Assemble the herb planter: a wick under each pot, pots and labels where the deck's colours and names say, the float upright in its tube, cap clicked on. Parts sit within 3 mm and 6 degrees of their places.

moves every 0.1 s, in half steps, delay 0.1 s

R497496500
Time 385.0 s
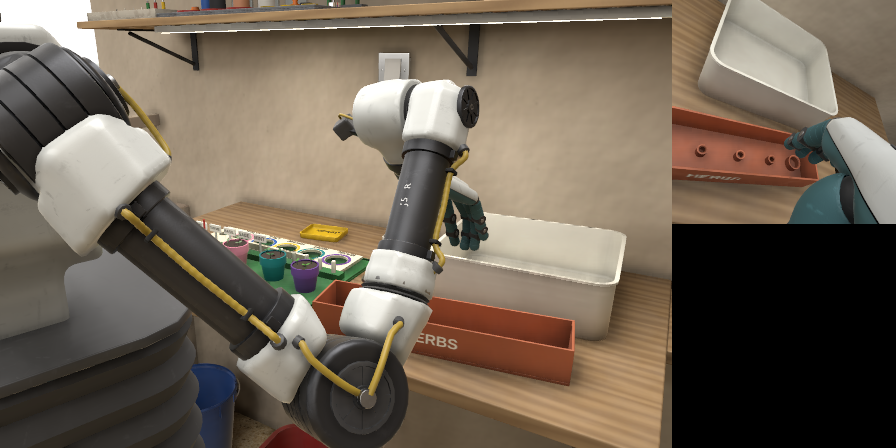C519 R533569422500600500577500564096t515488623i521606624m504606625r487607622l472604602e499575352

Rm500498500
Ri498500500m500481499r500489501l500498501
Ri496500500m500456485r500458494l502476507
Ri495500500m502445462r502437467l506446496
Rm502459456r503449447l507439468
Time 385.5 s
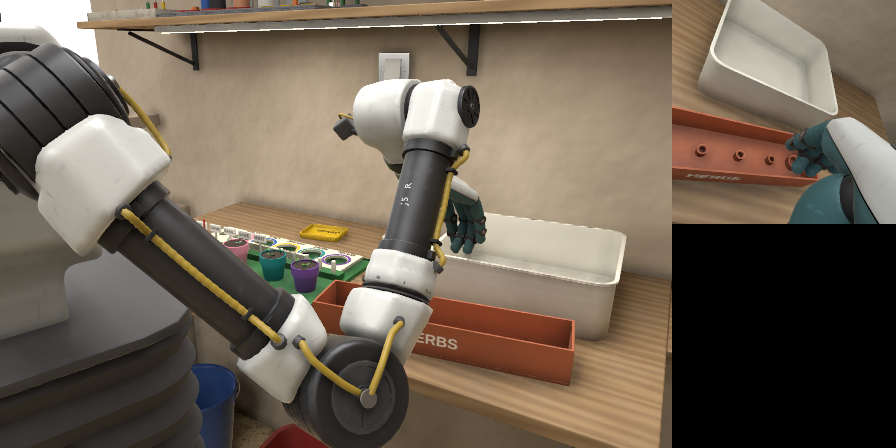C519 R533569422500600500577500564086t515488623i518605624m504573618r487577620l473589608e499575352

Ri498500500m502482469r502476456l505461455
Rr501496479l501489465
Rm500499494l500501483
Rm500500495r500500498
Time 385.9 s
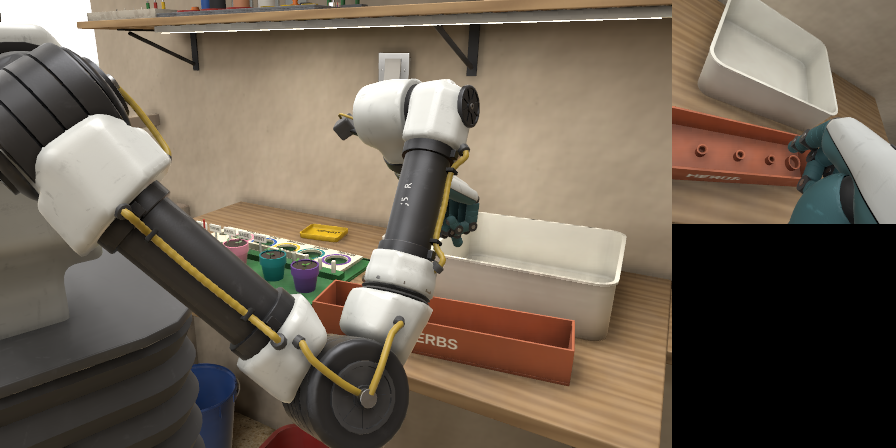C519 R533569422500600500577500564072t515488623i516605624m506544579r490539570l478539564e499575352

Rr500501496l501500497 B499503504
B497512514
Rr500500498 B495523527
Rr500500499 B492534539
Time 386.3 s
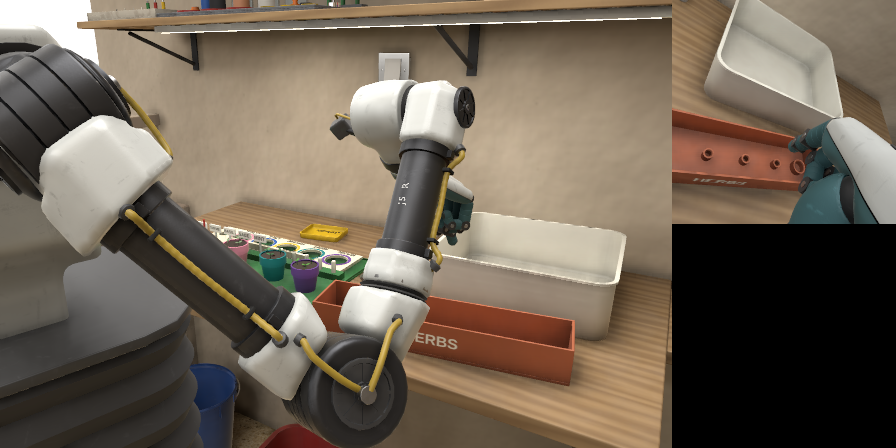C519 R530569426499600500575500566072t515488623i515605624m506544574r490540567l479539560e498575354

B489542549
R492496504 B486549557
B485553562
B485553563
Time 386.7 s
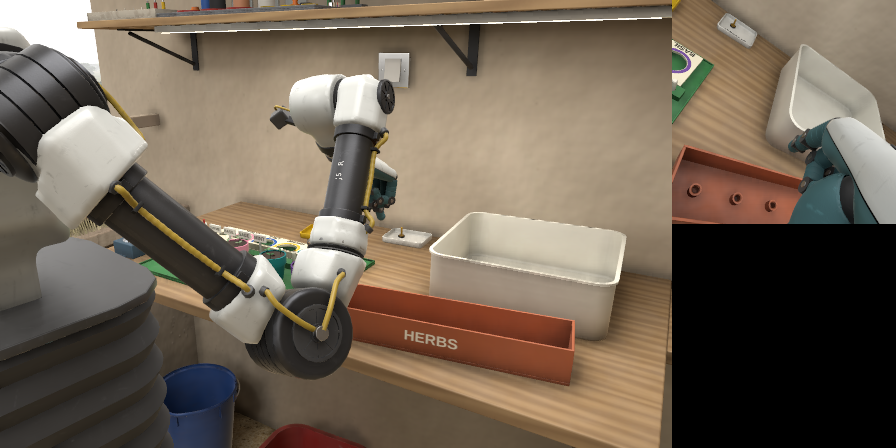C519 R505569457500600500564500577072t515488623i515605624m506544574r490540566l479539560e486576378

B486552561
B487548557
B489540548
B492531537
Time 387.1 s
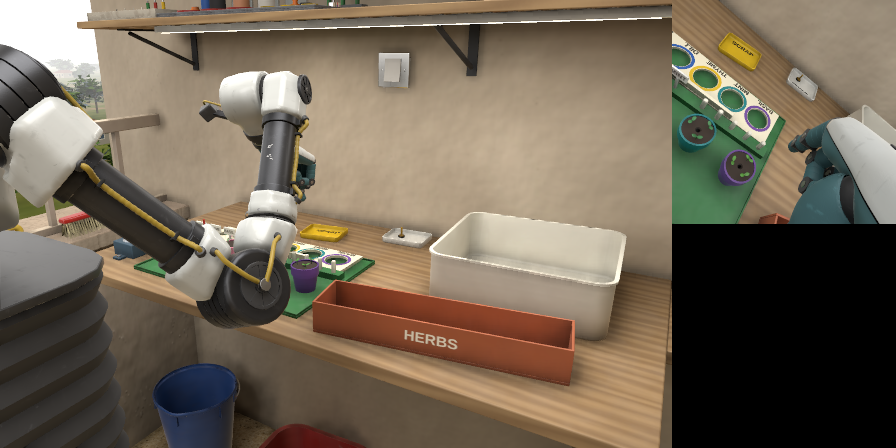C519 R472569484500600500550500587072t515488623i515605624m506544574r490540566l479539560e468575404

B495521525
B498510512
hold
hold
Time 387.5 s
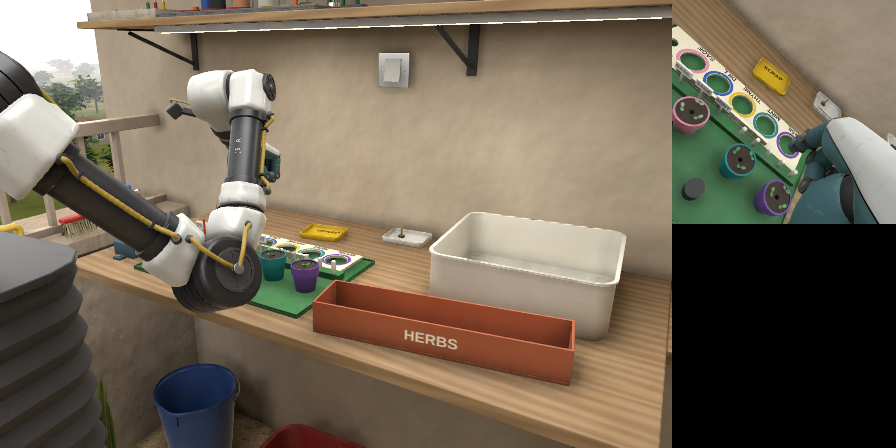C519 R459569493500600500544500590072t515488623i515605624m506544574r490540566l479539560e459575414

hold
hold
hold
hold
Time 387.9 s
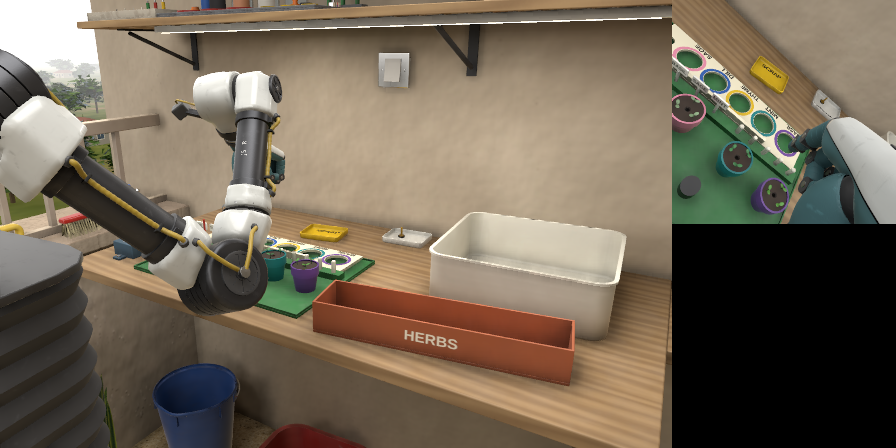C519 R461569492500600500544500590072t515488623i515605624m506544574r490540566l479539560e459575414

hold
hold
R505504511507504507500t500503501i500497501
R510512527517508517500t500512501i500489501
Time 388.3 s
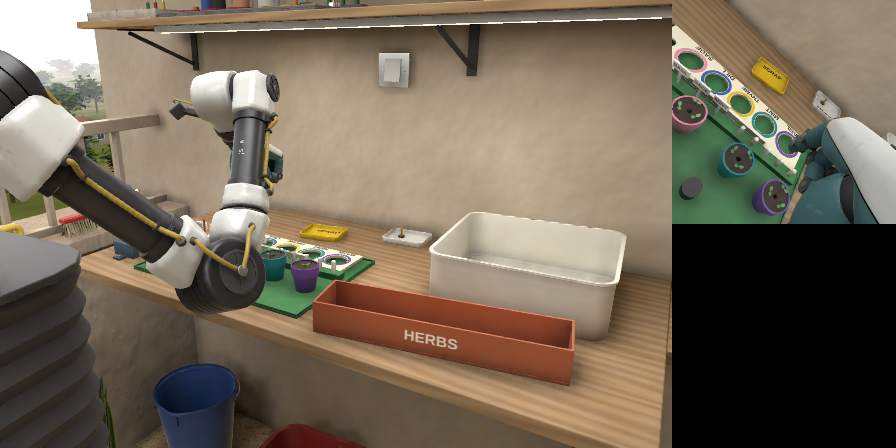C519 R461569493499600500544500590072t515488623i515605624m506544574r490540566l479539560e459575415

R517520542529514528500i500489501
R523524551536518538500t500513500i500487500
R528522554542522547500t500511500i500487500
R530518554546526553500t500513500i500487500
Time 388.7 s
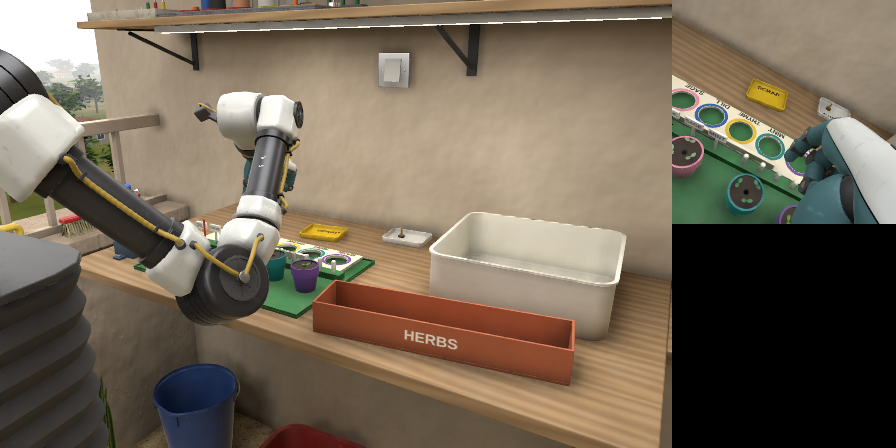C519 R464573502479595521554493584050t515502624i516591625m506544574r490540566l479539560e461575408

R530512551546528555500t500514500i500487500
R528508547547528558500t500512500i500488500
R526502543548528557500t500510500i500488500
R524500542548528557500t500509500i500489500
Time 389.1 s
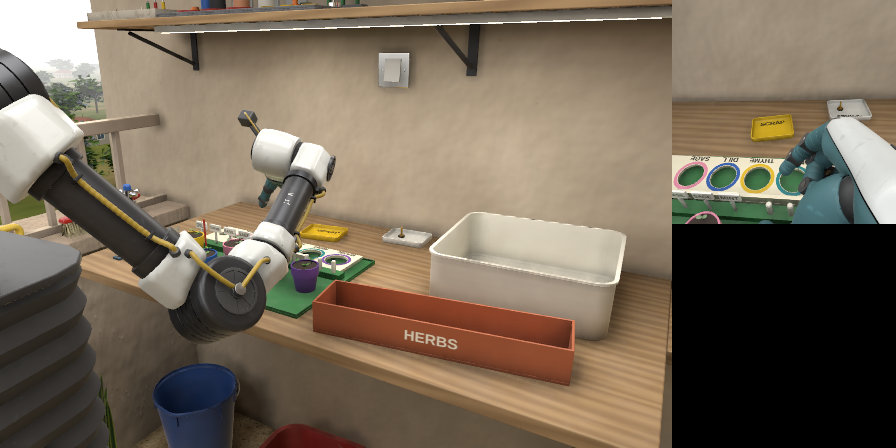C519 R469575514453569555571494570026t515518624i516574625m506544574r490540566l479539560e460577400

R522500538548530554500t500509500i500496500
R519502536548532554500t500503500i499496500
R516504533548532554500t500503500
R512506531545534554500t500502499i500496499l500500499
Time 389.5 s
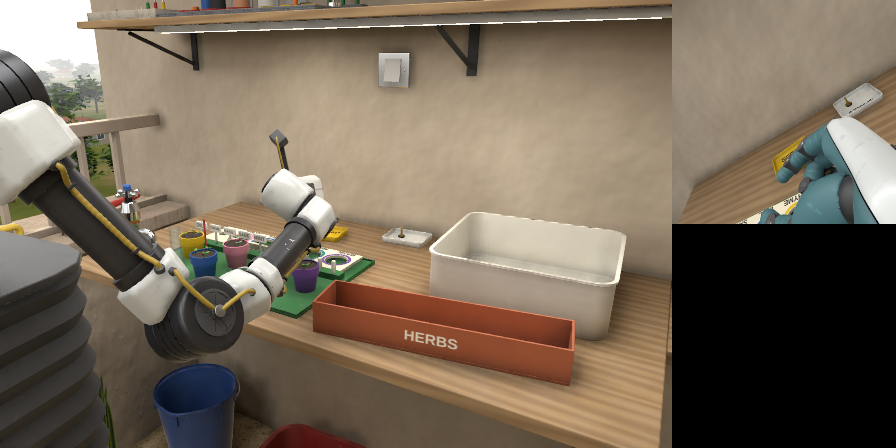C519 R474574523448527581585504553014t515526624i515567625m506544574r490540566l479539560e453583399

R509508529543536553500t500508498i501492498m500500497r500500497l500500498
R505508528542540555500t500502500i500498500m501500500r500501500l500501500
R501510526539542555500t500504499i500496499m500500499r500501499l500500499
R501510523535542554500t500505499i500495499m500500497r500500497l500500497e404524555
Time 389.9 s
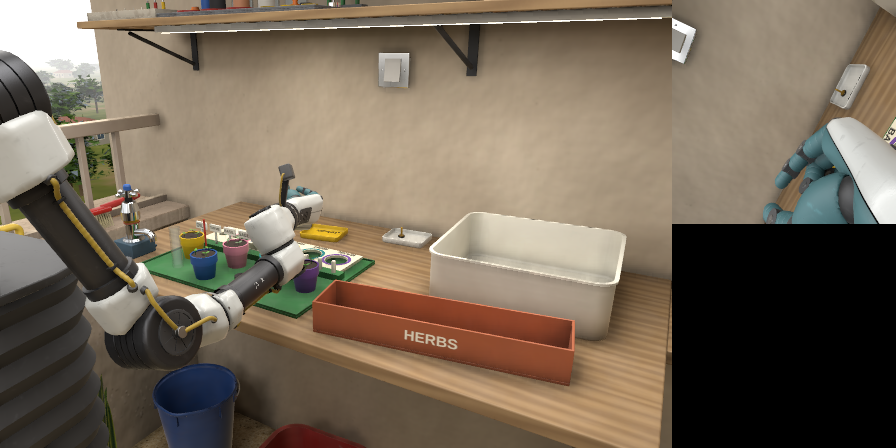C519 R477575529469483594590525534007t515530624i516562625m507543573r490540565l479539559e438591405

R500510520532542555500t500498501i500504501m500500501r500500501l500500501e403514561
R499508519528542554500m500500502
R500510517525544557500i499506501m500500502r500500502l500500502
R501508516524544559500m500500501r500500501l500500501
